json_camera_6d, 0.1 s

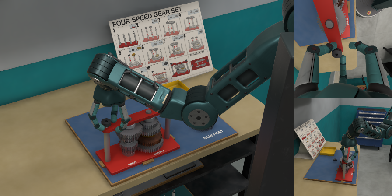R -104 77 1292, -2 82 57, -16 56 -81, 39, tips 0 -27 152, 23 13 152, -26 15 153. Base. Camera 989, 2 -82 -58
{"arm": {"position": [-0.104, 0.077, 1.292], "rotation": [0.987, 0.109, -0.119, -0.160, 0.565, -0.809], "gripper": 0.039, "thumb": [0.000, -0.027, 0.152], "index": [0.023, 0.013, 0.152], "middle": [-0.026, 0.015, 0.153]}, "base": [0.000, 0.000, 0.000]}

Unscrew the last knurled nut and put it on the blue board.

{"arm": {"position": [-0.120, 0.076, 1.288], "rotation": [0.980, 0.129, -0.150, -0.197, 0.564, -0.802], "gripper": 0.037, "thumb": [0.000, -0.027, 0.153], "index": [0.023, 0.014, 0.152], "middle": [-0.023, 0.013, 0.152]}, "base": [0.000, 0.000, 0.000]}
